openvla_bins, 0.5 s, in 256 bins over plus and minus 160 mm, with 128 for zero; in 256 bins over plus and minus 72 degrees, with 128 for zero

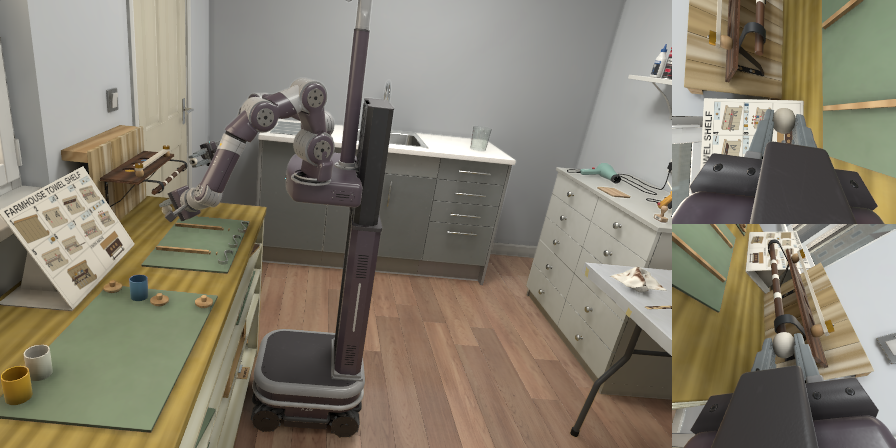R -594 -264 2008, -51 43 -74, -25 -90 -35, 29. L -537 -46 1527, -75 18 63, 38 90 20, 29. Base. Camera 739, 10 -93 -37

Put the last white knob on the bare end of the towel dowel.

123 134 132 128 128 128 1 85 91 191 151 154 150 0 128 128 128
